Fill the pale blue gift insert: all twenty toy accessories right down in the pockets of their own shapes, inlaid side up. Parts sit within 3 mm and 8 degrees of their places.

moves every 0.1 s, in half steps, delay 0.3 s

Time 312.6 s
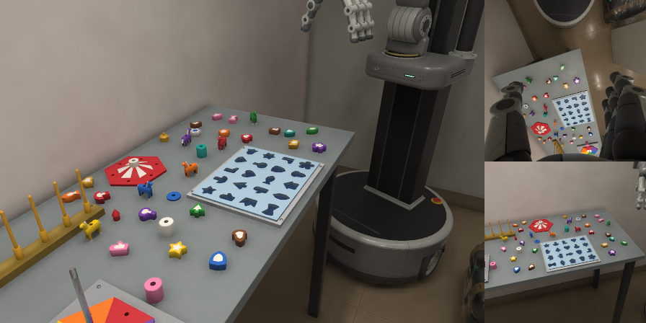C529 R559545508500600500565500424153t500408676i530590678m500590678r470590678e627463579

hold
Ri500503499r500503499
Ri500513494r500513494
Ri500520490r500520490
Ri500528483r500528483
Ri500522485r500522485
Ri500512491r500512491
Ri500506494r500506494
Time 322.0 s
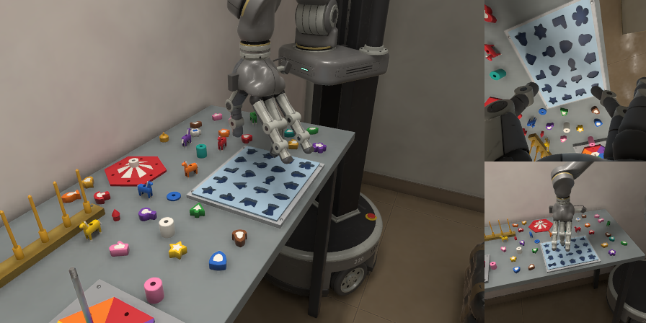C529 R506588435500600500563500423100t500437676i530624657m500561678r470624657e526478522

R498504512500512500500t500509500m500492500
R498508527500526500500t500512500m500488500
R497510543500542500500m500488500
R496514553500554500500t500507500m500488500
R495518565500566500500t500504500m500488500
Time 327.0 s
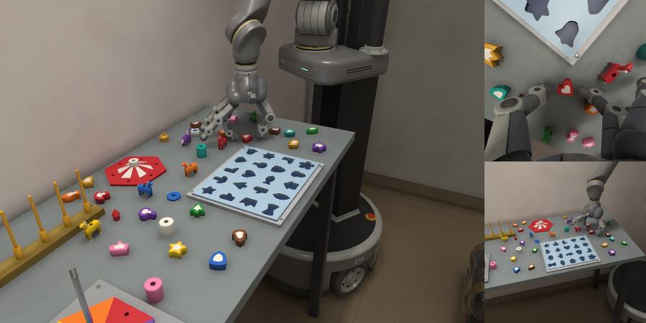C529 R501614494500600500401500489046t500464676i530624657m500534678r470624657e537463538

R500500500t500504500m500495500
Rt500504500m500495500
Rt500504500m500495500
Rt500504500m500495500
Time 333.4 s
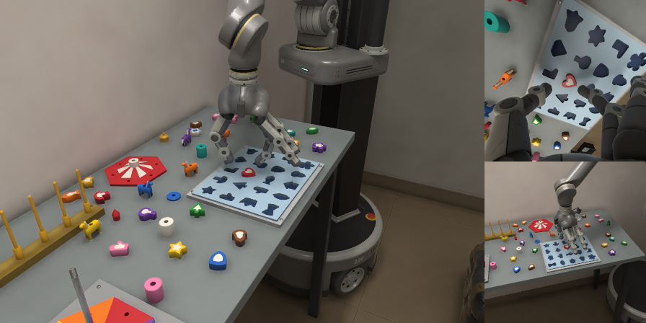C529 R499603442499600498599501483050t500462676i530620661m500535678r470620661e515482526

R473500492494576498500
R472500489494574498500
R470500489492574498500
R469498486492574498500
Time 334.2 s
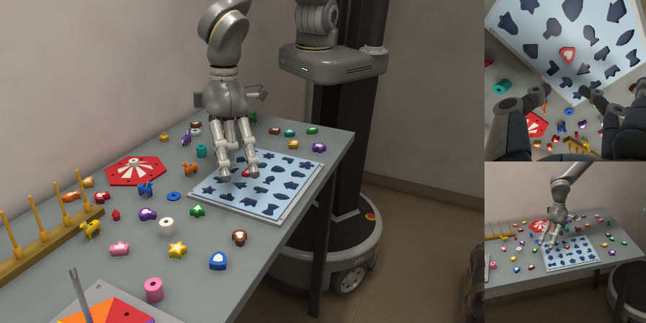C529 R487602438496600492524493403052t500461676i530624657m500536678r470624657e519481523

R462500474492574493500
R461502471490574493500
R459502471490574493500
R460500467490574493500
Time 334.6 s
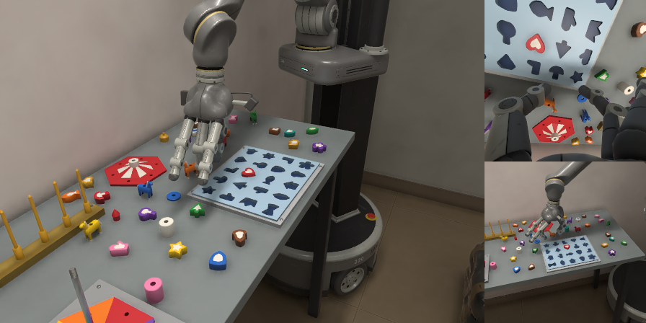C529 R479602434495599488467487407052t500461676i530624657m500536678r470624657e521484519

R459500464490574493500
R457500464490572493500
R455500461488574490500
R454500459486574490500
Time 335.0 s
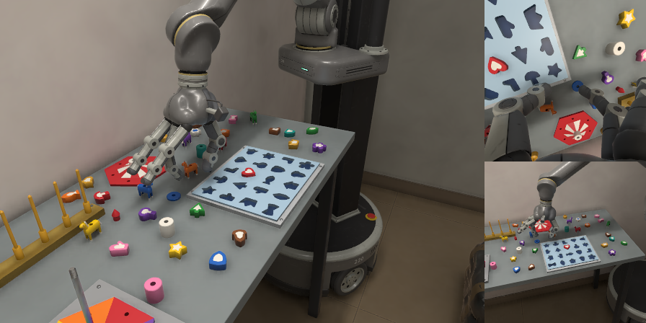C529 R471602427493599485425485436052t500461676i530624657m500536678r470624657e521490514

R453500454486572490500
R451500454488572490500
R456514459490564491500
R465526464490550491500
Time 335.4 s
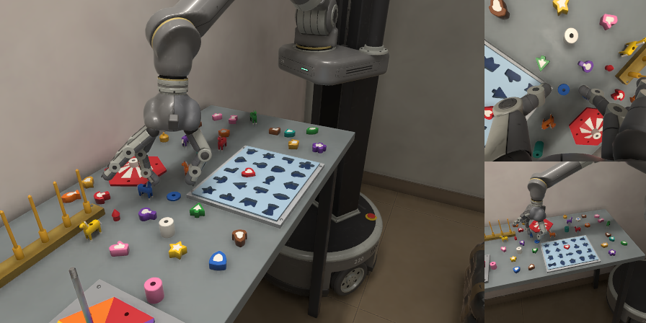C529 R461602419491598482401489488052t500461676i530624657m500536678r470624657e519499507

R474524475491536495500
R482514484494522498500
R492504491496510499500
hold
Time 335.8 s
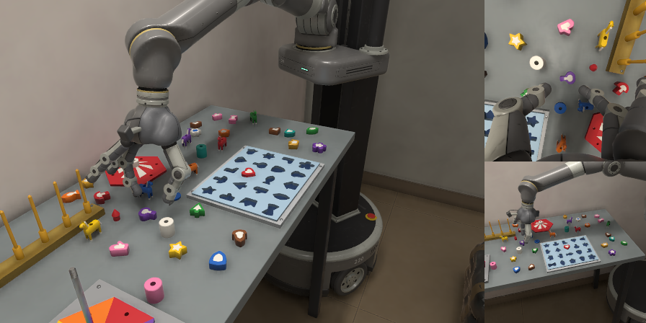C529 R451606409490597479408499539052t500461676i530624657m500536678r470624657e516515501

hold
hold
R500500500
hold
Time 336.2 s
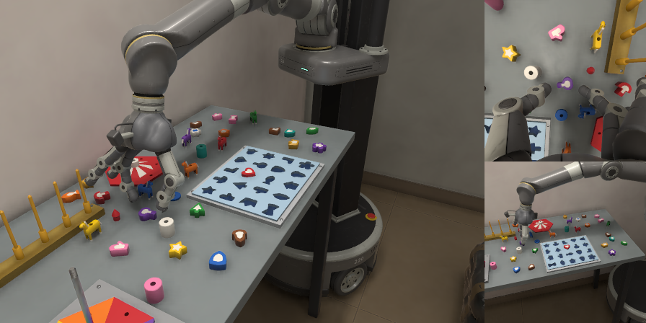C529 R449607407489597478411500545052t500461676i530624657m500536678r470624657e514520500

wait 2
R498512499t500505500m500495500
R498524499500502500500
R498528499t500505500m500495500
R500522500t500505500m500495500
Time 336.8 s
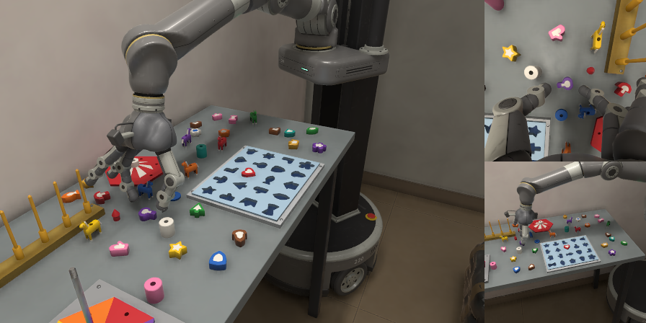C529 R449607407489597478411500545052t500461676i530624657m500536678r470624657e514520500

R500514500t500505500m500495500
R500506500t500505500m500495500
Rt500505500m500495500
R502498501t500501500m500499500
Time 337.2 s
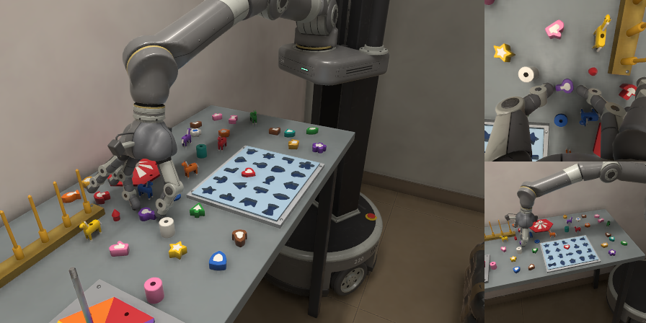C529 R449612407489597478411500546041t500466676i530624657m500531678r470624657e514523500

R506490506500490500500t500502499i500498502m500495498r500498502
R517482513500476500500i500495505r500495505
R526468525500462500500t500503499i500493506m500494498r500493506
R534460531500450500500t500504499i500492506m500496499r500492506
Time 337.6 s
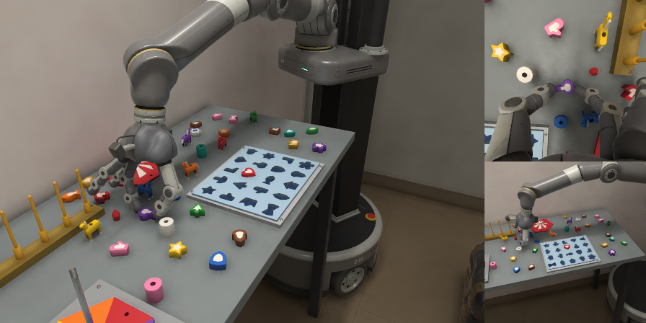C529 R449613407489597478411500546034t500470676i530624657m500527678r470624657e514523500

R543458536500438500500i500496503r500496503
R548464542502430501500i500495504r500495504
R552478543502426499500i500495503r500495503
R552492543502426499500
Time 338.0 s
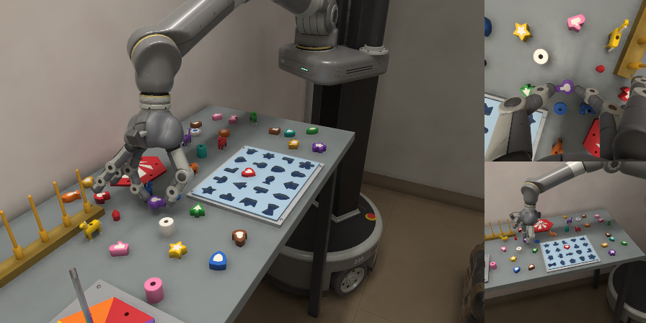C529 R454608411494597476403500525033t500470676i530619662m500526678r470619662e514510504

R550500540501426498500
R550502540501426498500
R550502540502426499500
R552500541502426499500
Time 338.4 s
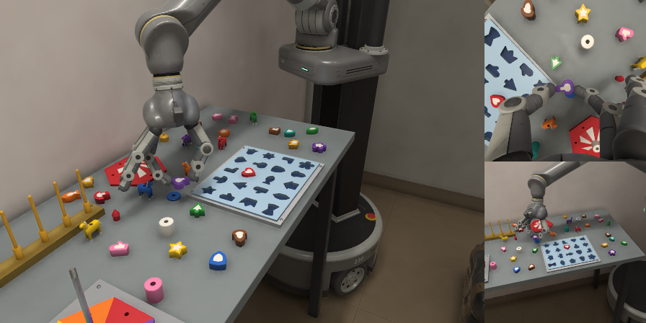C529 R466602421507597477406499466033t500470676i530611667m500526678r470611667e512498513

R552500541502426499500
R553500539502426499500
R551500539502426499500
R553500539502426499500
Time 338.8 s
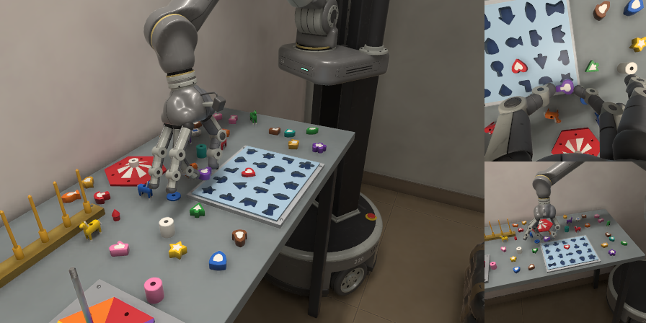C529 R478602430518597485440499420033t500470676i530611667m500526678r470611667e510493518

R553500539501426498500
R553500539501426498500
R553502539502428501500
R555508538502430501500
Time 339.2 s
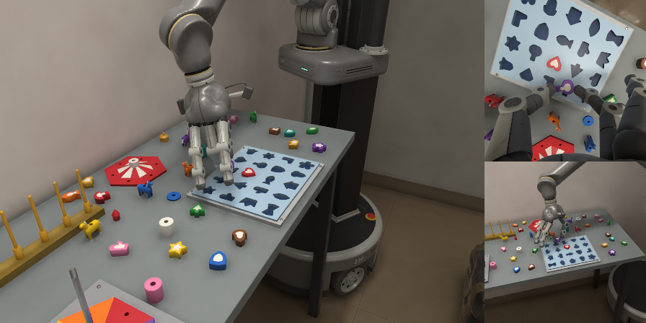C529 R490602439524597498492499400033t500470676i530611667m500526678r470611667e510490521

R548518534502436501500
R537528528502448501500
R528528519502464499500
R517518512502478499500
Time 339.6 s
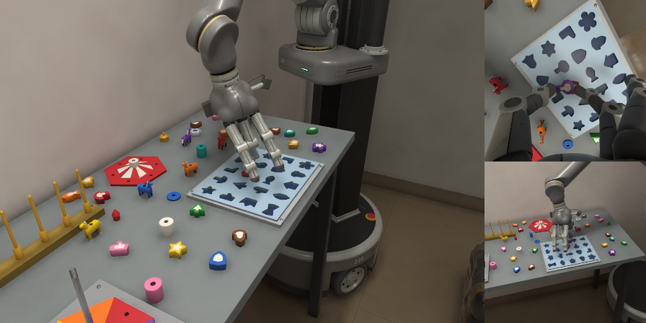C529 R500602447522597509540499409033t500470676i530611667m500526678r470611667e513486522

R508508507500490500500
hold
R500498500500500500500
hold
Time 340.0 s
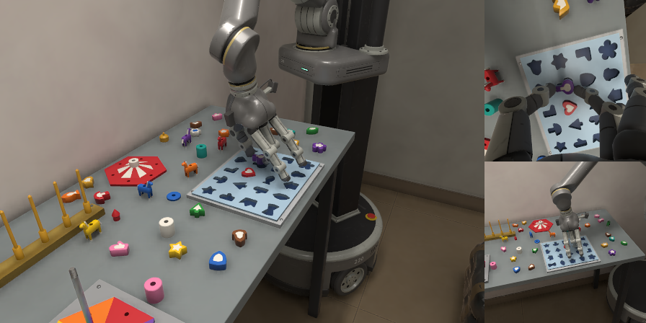C529 R508608452517597517571500429033t500470676i530611667m500526678r470611667e514487521

hold
hold
hold
hold
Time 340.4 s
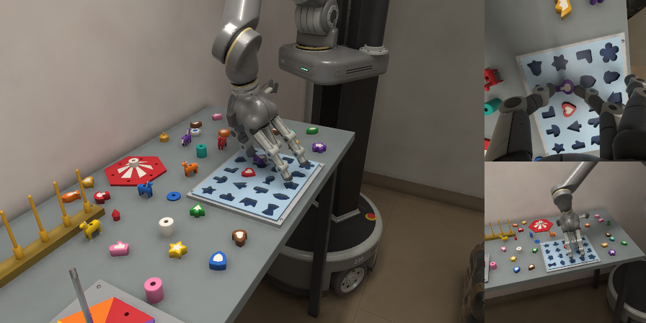C529 R508608453517597518572500430033t500470676i530611667m500526678r470611667e514486521

R499502498500498500500
R497504497
R499506498500498500500
R500506500
R500508500
R500508500
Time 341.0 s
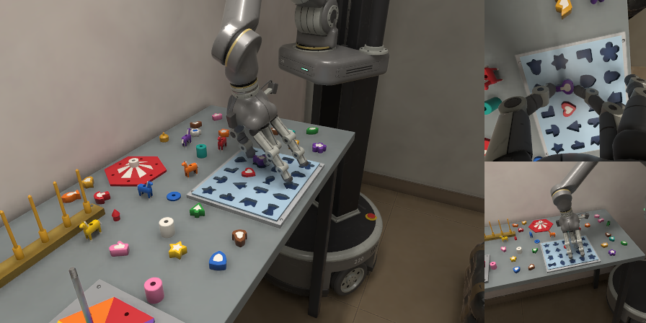C529 R508609452517597518572500431033t500470676i530611667m500526678r470611667e514487521

hold
hold
Rt500503500i500500501m500497500r500500501
Rt500501500i500500501m500499500r500500501
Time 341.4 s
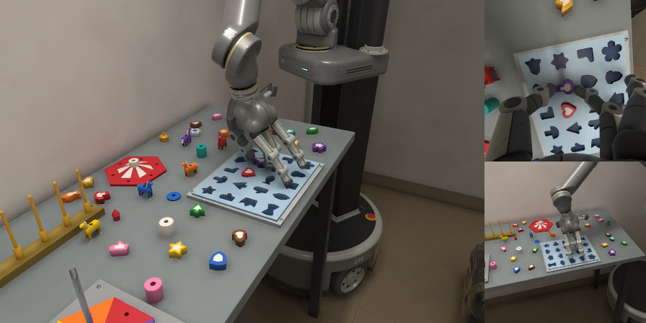C529 R508610452517597518573500431033t500470676i530611667m500526678r470611667e513488520

R499498502t500499500i500499500m500501500r500499500
R500496500t500497500i500499500m500502500r500499500
R500490500t500496500m500503500
R498480501500502500500t500495500i500503498m500505500r500503498
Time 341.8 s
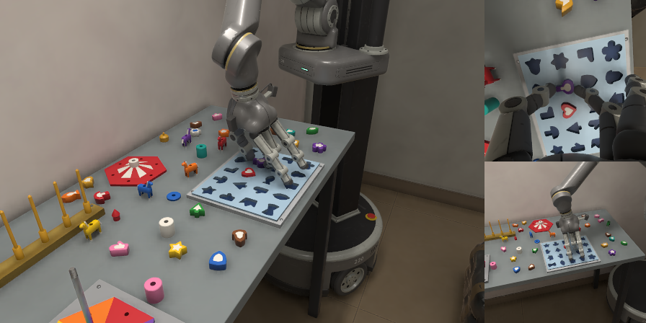C529 R508610452517597518573500431034t500470676i530611668m500527678r470611668e513488520

R486468510499508502500i500508494r500508494
R472460523501516504500t500498500i500510493m500503500r500510493
R455460538502528507500i500509493m500502500r500509493
R441466551501540511500i500507495r500507495
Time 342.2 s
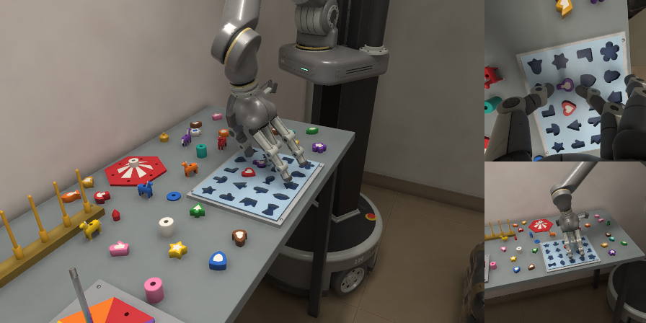C529 R507607452517597518572500431042t500466676i530611667m500531678r470611667e514487521

R430480566502548513500i500505496r500505496
R427492576502552513500
R427500582500554513500
R432500586500556513500
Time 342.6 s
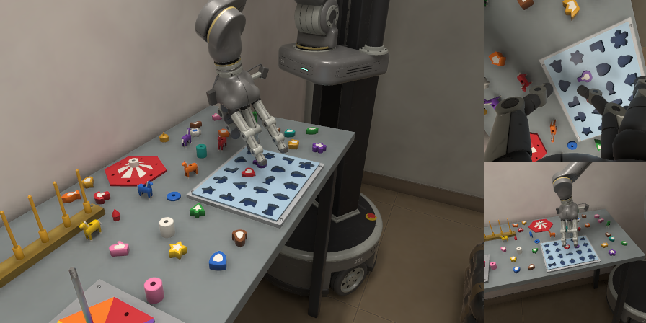C529 R496599461514598514553505415045t500465676i530623658m500533678r470623658e515479529

R437498590498556512500
R442498589498556512500
R444500594499556510500
R450502596497556510500
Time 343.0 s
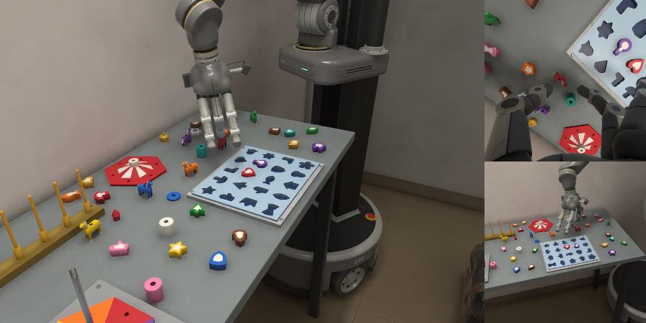C529 R482599477510599510517508402045t500465676i530624657m500533678r470624657e515472539

R455510599497556510500
R461518601498554508500
R468526591496546507500
R477532575496538505500
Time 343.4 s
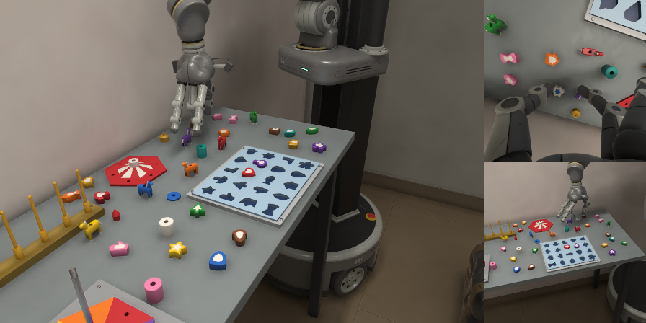C529 R469599500505600504468505405045t500465676i530624657m500533678r470624657e518466549

R486526554499528504500
R490516533499518502500
R495508515499508502500
R499502504
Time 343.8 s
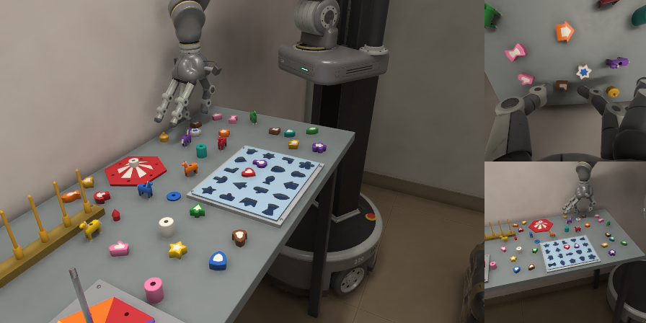C529 R462605519501600500438501421046t500465676i530624657m500533678r470624657e518464556

hold
hold
hold
hold
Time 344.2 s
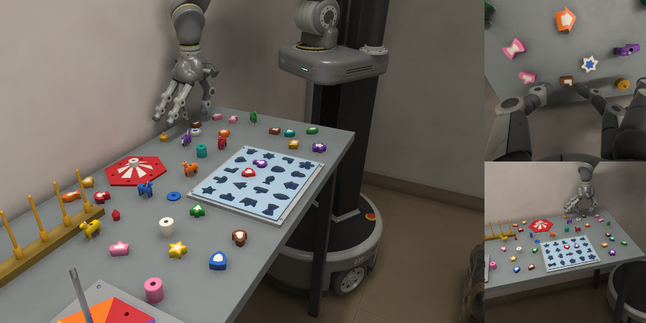C529 R461607522500600500434500425046t500465676i530624657m500533678r470624657e517464557

hold
R501512498500496500500t500505500m500495500
R501524496500490500500
R501528496t500505500m500495500
R501524498t500505500m500495500
R500514500t500505500m500495500
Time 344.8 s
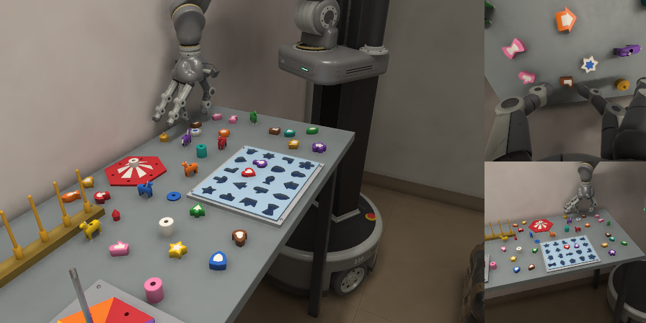C529 R461608522500600500435500424044t500465676i530624657m500533678r470624657e516464556

R500508500t500505500m500495500
R500502500t500505500m500495500
R500498500t500505500m500495500
R500490500t500502499i500499501m500496498r500499501
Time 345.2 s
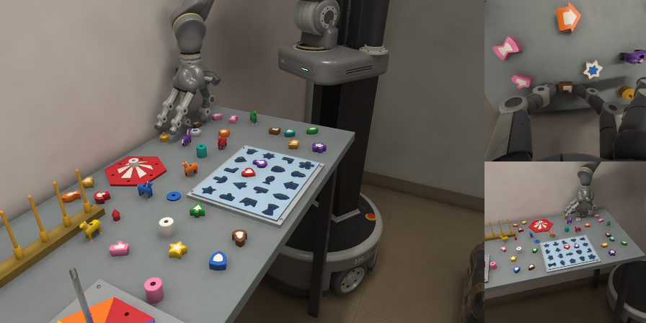C529 R462613521500600500438500422032t500472676i530624657m500526678r470624657e513466555

R501482498500498500500t500502499i500494505m500495498r500494505
R508470486500490500500i500493506r500493506
R518460468500482500500i500492506r500493506
R531458445500470500500i500493505r500493505
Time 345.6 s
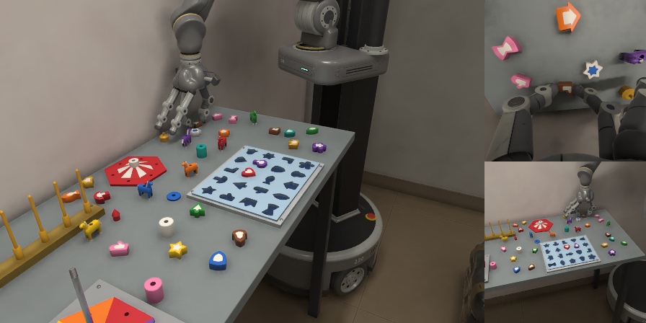C529 R462612521500600500437500422026t500474676i530624657m500524679r470624657e514466555

R545464428500458500500i500494504
R557478415500448500500i500496503
R565494409502440501500i500497502r500497502
R572500409500440500500e515506465
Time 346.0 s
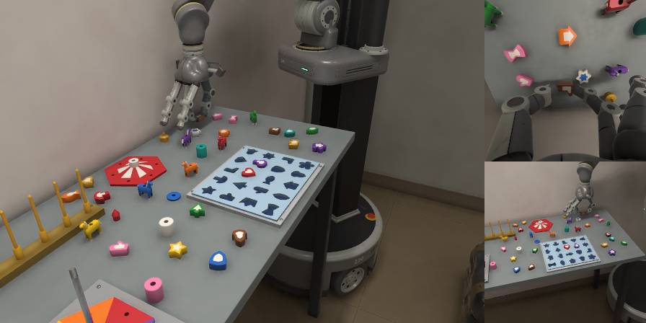C529 R464606516500600500446500416026t500474676i530617664m500523678r470618663e519463556

R577502413501440498500
R581500418500440500500
R583500421498440499500
R588500424498440499500
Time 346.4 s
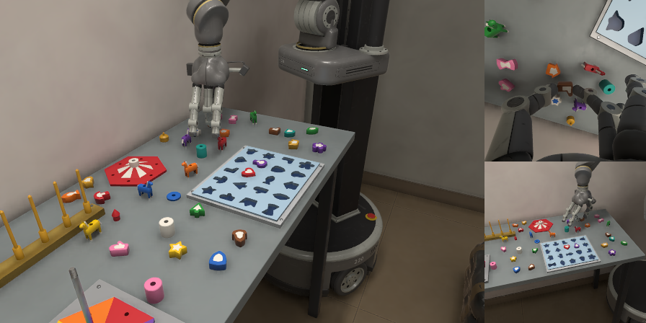C529 R480602495500600500490500401026t500474676i530611667m500523678r470612667e523463550

R591500427500438500500
R596502431500438500500
R596506439499442498500
R587520449499450498500
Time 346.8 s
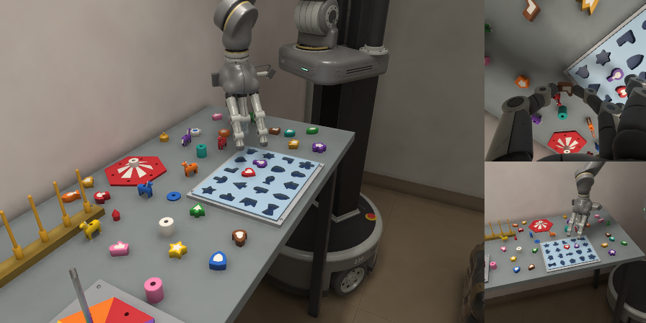C529 R496602479500600500530500405026t500474676i530611667m500523678r470611667e526465543

R573528460498458499500
R552526472498470499500
R534516485498482499500
R514508494500492500500
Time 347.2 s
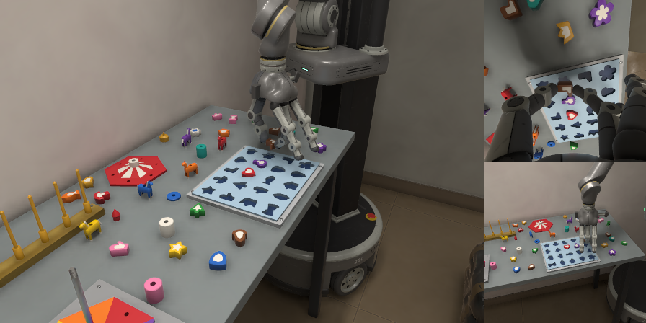C529 R519604464500600500573500431026t500474676i530611667m500523678r470611667e528468535

hold
hold
R499498502498500499500
hold
